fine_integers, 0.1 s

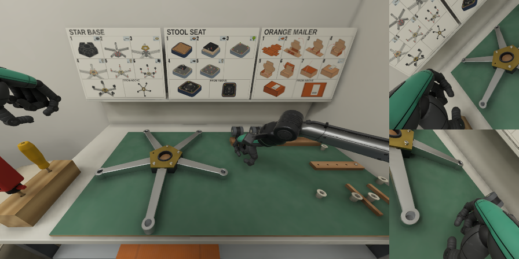R 547 -182 67, -6 -2 -100, 93 37 -6, 11, tips 18 28 107, 17 66 108, 6 43 74, -10 40 66, -21 39 60. L 459 360 287, 0 0 -100, -98 20 0, 10, tips 17 -29 107, 18 -65 107, 7 -43 74, -10 -40 66, -21 -39 59. Base. Head 0 20. Camera 193 0 433, 84 0 -54, 0 -100 0
54696,-18165,6682,-17404,-25668,722,1104,1758,2830,10671,1734,6564,10808,599,4302,7433,-1009,4030,6582,-2099,3869,5979,45893,36014,28676,19803,-24328,22,1022,1729,-2859,10663,1759,-6462,10732,654,-4300,7388,-956,-4023,6600,-2128,-3930,5932,0,0,0,15,3519

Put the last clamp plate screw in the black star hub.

54820,-22960,6544,-19479,-24143,784,1124,1769,2834,10671,1781,6523,10724,596,4321,7464,-1013,4045,6539,-2097,3873,5942,45904,36012,28666,19809,-24330,9,1038,1778,-2822,10659,1760,-6450,10723,652,-4307,7406,-961,-4023,6613,-2107,-3932,5935,3,9,0,21,3518
